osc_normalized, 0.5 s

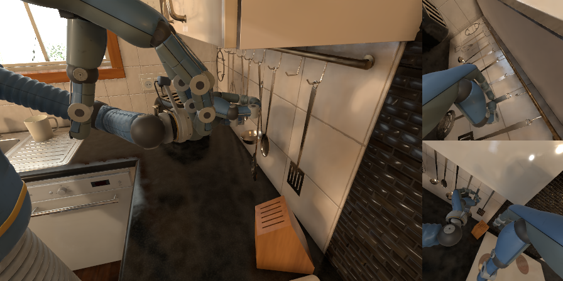R 651 -239 480, 0 0 -100, 100 0 0, 154, tips 26 -17 196, 37 167 199, 7 168 200, -22 168 194. L 949 -41 405, 95 -30 1, -30 -95 10, 0, tips 29 -55 176, 33 -89 178, 11 -72 101, -18 -68 90. Camera 694 -569 611, 18 86 -48, 97 -22 -2

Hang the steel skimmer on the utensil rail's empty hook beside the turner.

[0.000, 0.003, 0.001, 0.000, 0.000, 0.001, -1.00, 0.000, 0.000, 0.000, 0.000, 0.000, 0.000, 0.000, 0.000, 0.000, 0.000, 0.000, 0.000, 0.151, 0.015, 0.024, 0.000, 0.000, 0.001, 1.00, 0.000, 0.000, 0.000, 0.000, 0.000, 0.000, 0.000, 0.000, 0.000, 0.000, 0.000, 0.000]
